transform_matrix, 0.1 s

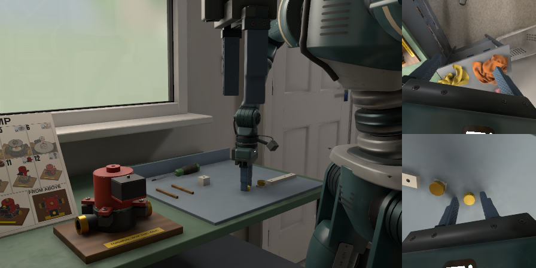R 163 -419 28, 0 0 -100, 46 89 0, 45. L 345 282 365, 0 0 -100, 0 100 0, 110. Base. Camera 451 739 393, -12 -98 -17, -99 13 0
right matrix: -0.890 0.456 0.004 0.163 0.456 0.890 0.000 -0.419 -0.003 0.001 -1.000 0.028; gripper: 0.045
left matrix: -1.000 0.000 0.000 0.345 0.000 1.000 0.000 0.282 0.000 0.000 -1.000 0.365; gripper: 0.110
base: 0.000 0.000 0.000

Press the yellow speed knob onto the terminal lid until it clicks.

right matrix: -0.890 0.457 0.004 0.163 0.457 0.890 -0.002 -0.418 -0.004 0.000 -1.000 0.023; gripper: 0.038
